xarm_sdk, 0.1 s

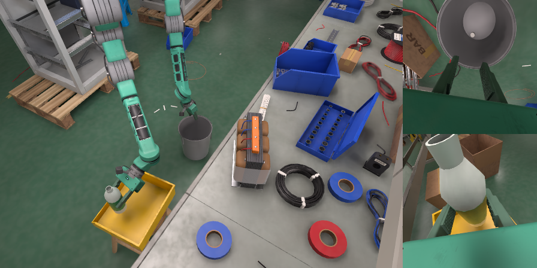R 177 -655 645, -26 -87 -42, -96 29 0, 58. L 155 124 379, 18 17 -97, -92 37 -10, 46. Camera 693 -907 1643, -27 57 -78, 91 42 0
right.set_servo_cartesian([177.0, -654.7, 645.0, 179.9, -64.9, -106.5])
right.set_gripper_position(474)
left.set_servo_cartesian([154.8, 124.1, 378.6, -173.8, 13.1, -110.7])
left.set_gripper_position(378)

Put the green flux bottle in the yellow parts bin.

right.set_servo_cartesian([177.0, -654.7, 643.0, 179.9, -64.9, -106.5])
right.set_gripper_position(368)
left.set_servo_cartesian([154.9, 124.0, 378.9, -173.8, 13.1, -110.7])
